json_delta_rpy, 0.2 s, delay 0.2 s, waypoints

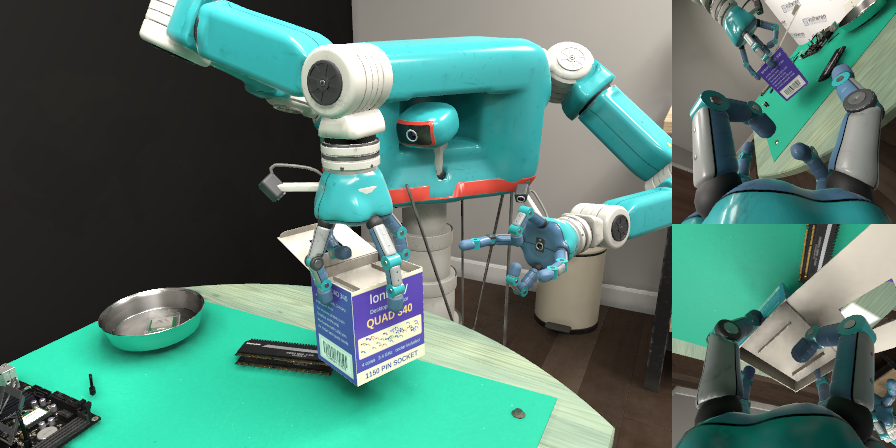R 536 -276 150, -1 0 -100, -40 92 0, 92, tips 0 -39 127, 19 0 91, 0 66 123, -65 0 123. L 446 -51 109, 35 -94 0, -94 -35 1, 122, tips 0 69 123, 20 0 91, 0 -66 124, -20 0 91. Camera 1052 -387 390, -93 17 -31, 19 98 -5

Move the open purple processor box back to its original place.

{"right": {"position": {"x": 27.5, "y": -83.6, "z": -14.1}, "rotation": {"roll": 0.0, "pitch": 0.1, "yaw": 2.0}, "grip": 0.62, "thumb": {"thumb_x": 0.0, "thumb_y": 18.8, "thumb_z": -3.6}, "index": {"index_x": 0.4, "index_y": 0.0, "index_z": 0.3}, "middle": {"middle_x": 0.0, "middle_y": -23.7, "middle_z": 3.0}, "ring": {"ring_x": -1.0, "ring_y": 0.0, "ring_z": -0.2}}, "left": {"position": {"x": 0.4, "y": -0.9, "z": -0.7}, "thumb": {"thumb_x": 0.0, "thumb_y": 0.4, "thumb_z": -0.7}, "index": {"index_x": 0.1, "index_y": 0.0, "index_z": -0.1}, "middle": {"middle_x": 0.0, "middle_y": -0.5, "middle_z": 0.1}, "ring": {"ring_x": -0.1, "ring_y": 0.0, "ring_z": -0.1}}}
